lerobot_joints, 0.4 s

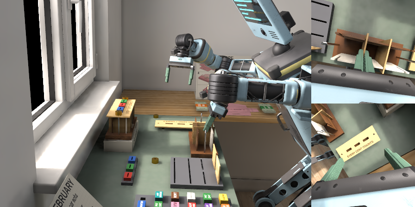R joints 100 54 -42 98 -87 104 -31, 537 -308 223, 12 34 -93, 95 -32 0, 110. L joints 127 16 -101 125 -112 87 111, 418 20 95, 39 0 -92, 1 -100 0, 3. Torso joints 345. Base. Camera 572 1526 634, 4 -96 -28, -100 -5 2
{"right_j1.pos": 100.1, "right_j2.pos": 54.0, "right_j3.pos": -41.8, "right_j4.pos": 97.6, "right_j5.pos": -87.2, "right_j6.pos": 103.7, "right_j7.pos": -30.9, "right_grip.pos": 100, "left_j1.pos": 127.2, "left_j2.pos": 16.0, "left_j3.pos": -100.8, "left_j4.pos": 124.6, "left_j5.pos": -112.5, "left_j6.pos": 87.1, "left_j7.pos": 111.2, "left_grip.pos": 2, "t1.pos": 345.0, "forward.pos": 0.0, "left.pos": 0.0, "turn_left.pos": 0.0}

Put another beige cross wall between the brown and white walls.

{"right_j1.pos": 100.1, "right_j2.pos": 54.0, "right_j3.pos": -41.8, "right_j4.pos": 97.6, "right_j5.pos": -87.2, "right_j6.pos": 103.7, "right_j7.pos": -30.9, "right_grip.pos": 100, "left_j1.pos": 126.8, "left_j2.pos": 16.1, "left_j3.pos": -101.0, "left_j4.pos": 124.3, "left_j5.pos": -112.6, "left_j6.pos": 86.7, "left_j7.pos": 111.0, "left_grip.pos": 12, "t1.pos": 345.0, "forward.pos": -0.1, "left.pos": 0.0, "turn_left.pos": 0.0}
